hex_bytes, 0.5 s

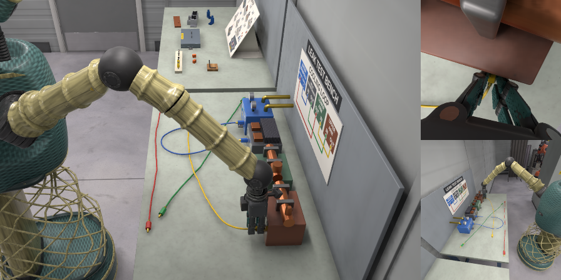R 158 1030 875, 5 100 2, 6 2 -100, 17. Base. Camera 1938, 1 61 79, 100 -1 0

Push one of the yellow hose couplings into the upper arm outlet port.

81B8017FD80A7BA7F2FFF800800800
